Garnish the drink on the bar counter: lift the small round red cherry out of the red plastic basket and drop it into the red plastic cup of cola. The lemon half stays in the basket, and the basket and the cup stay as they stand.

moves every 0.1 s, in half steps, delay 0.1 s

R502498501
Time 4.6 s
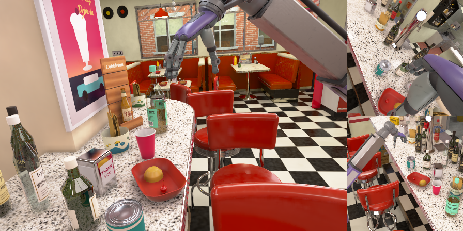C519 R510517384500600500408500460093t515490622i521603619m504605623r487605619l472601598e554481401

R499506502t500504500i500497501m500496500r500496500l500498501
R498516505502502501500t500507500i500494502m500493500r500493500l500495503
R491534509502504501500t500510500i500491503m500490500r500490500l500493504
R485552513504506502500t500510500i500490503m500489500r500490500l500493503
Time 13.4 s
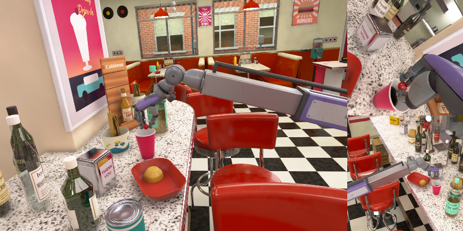C519 R466576457490598517400491497016t515531622i521563623m504561623r488557620l472559608e522535448

R489514535
R494514524
R497510516
hold
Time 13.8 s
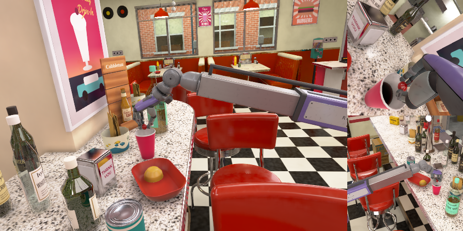C519 R464579463490598517401490497016t515531622i521563623m504561623r488557620l472559608e520538453

hold
R503498499499500502500
hold
hold
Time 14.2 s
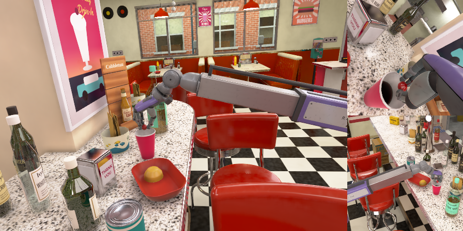C519 R464579463489598517401490497016t515531622i521563623m504561623r488557620l472559608e521538453

R501506498
R500514496t500503499
R500514496t500501500i500499500m500499500
R501510498t500499500i500501500m500501500
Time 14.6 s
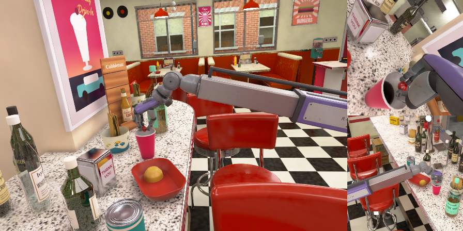C519 R463582463489598517401489497017t515531622i521563623m504561623r488557620l472559608e520540453

Rr500501500l500501500
Rt500499500i500502500m500501500r500502500l500502500
R503498499m500501500r500502500l500502500
Rt500497500i500503500m500503500r500504500l500504500
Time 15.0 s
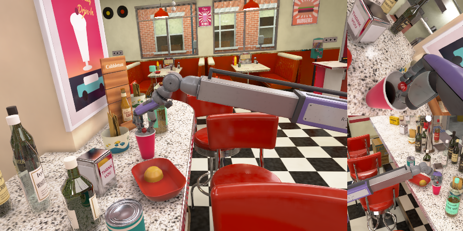C519 R463582463489598517401489497019t515530622i521565623m504563623r488558620l472560608e520541453

Rt500494500i500506500m500508500r500507500l500507500
R503496499t500501500i499500500m500501500
R504486500t500499500i500501500m500502500r500507500l500507500
R510474498t500501500m500500499r500504500l500504500
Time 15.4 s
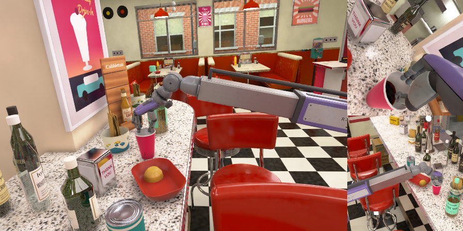C519 R463582463489598517401489497025t515527622i521567623m504567623r488566620l472568608e520540453

R527458494t500497500i500505500m500504500r500506500l501505500
R543450491t500493500i500507500m500507500r500507499l501505500
R570450485t500490500i500509500m500509500r500509499l500508499
R588458480t500489500i500510500m500510500r500510500l500511498
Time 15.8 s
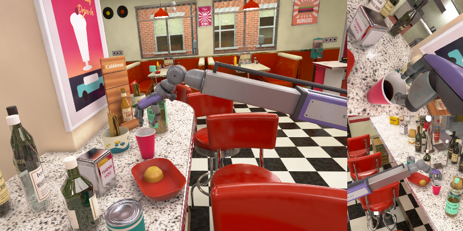C519 R471574461489598517401489497039t515521622i521575624m504574623r488574619l473575608e528534451

R600468477t500489500i500510500m500511500r500511500l500511498
R598478478t500490500i500510500m500510500r500510500l500510497
R590486481
R578492482
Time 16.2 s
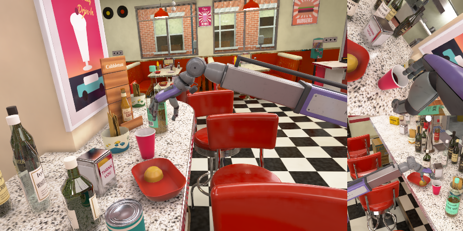C519 R489569457489598517401489497063t515509622i521587623m504586623r488587619l473588605e546530447

R563496486
R549498489
R536498492
R525498494
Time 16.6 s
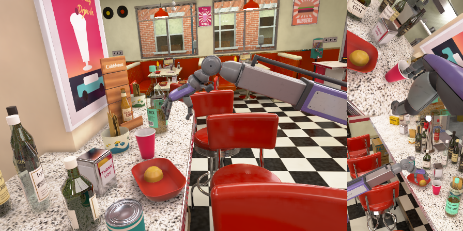C519 R500569454489598517401489497065t515508622i521588623m504587623r488588619l472589604e556530445

R514498498
hold
hold
hold
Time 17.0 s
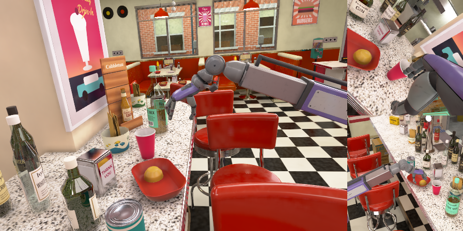C519 R501569454489598517401489497065t515507622i521588623m504587623r488588619l472589604e557530444

hold
hold
hold
hold
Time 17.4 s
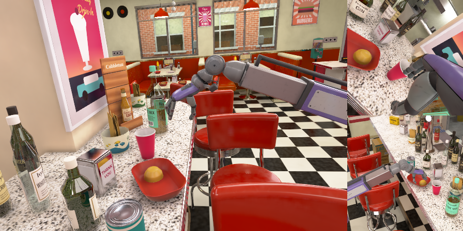C519 R501569454489598517401489497065t515507622i521588623m504587623r488588619l472589604e557530444

hold
hold
hold
hold
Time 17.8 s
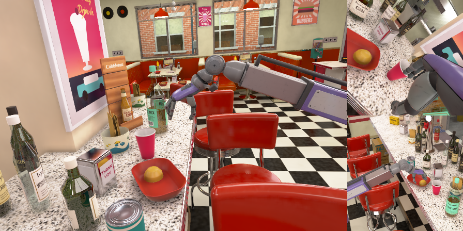C519 R501569454489598517401489497065t515507622i521588623m504587623r488588619l472589604e557530444

hold
hold
hold
hold
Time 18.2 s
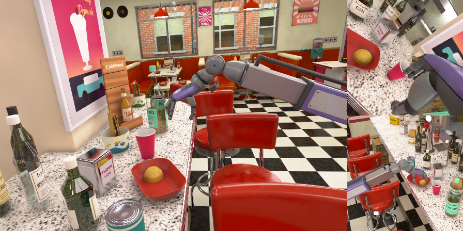C519 R501569454489598517401489497065t515508622i521588623m504587623r488588619l472589604e557530444

hold
hold
hold
hold
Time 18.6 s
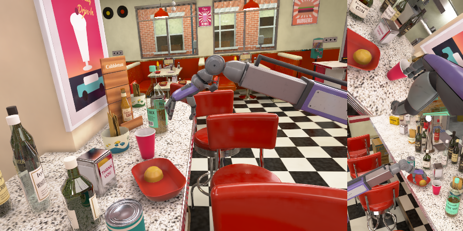C519 R501569454489598517401489497065t515508622i521588623m504587623r488588619l472589604e557530444

hold
hold
hold
hold
